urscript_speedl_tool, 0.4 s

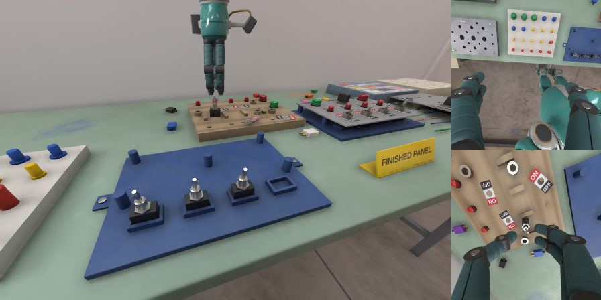R -22 82 412, 0 100 1, -2 1 -100, 28, tips 0 -23 145, 12 22 147, -12 22 147. L -360 -209 4, 0 100 0, 95 0 30, 126, tips 0 75 145, 12 -74 147, -12 -74 147. Base. Head -18 33. Camera 181, 0 55 84, 100 0 0

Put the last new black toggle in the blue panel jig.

speedl(in_tool([0.000, -0.001, 0.007, -0.01, 0.00, -0.01]), a=5) # right
rq_move(199) # right
set_thumb([0.000, 0.000, 0.000]) # right
set_index([0.000, 0.000, 0.000]) # right
set_middle([0.000, 0.000, 0.000]) # right
speedl(in_tool([0.000, 0.000, 0.000, 0.00, 0.00, 0.00]), a=5) # left
rq_move(0) # left
set_thumb([0.000, 0.000, 0.000]) # left
set_index([0.000, 0.000, 0.000]) # left
set_middle([0.000, 0.000, 0.000]) # left
set_base([0.000, 0.000, 0.000])
set_head([0.00, 0.00])
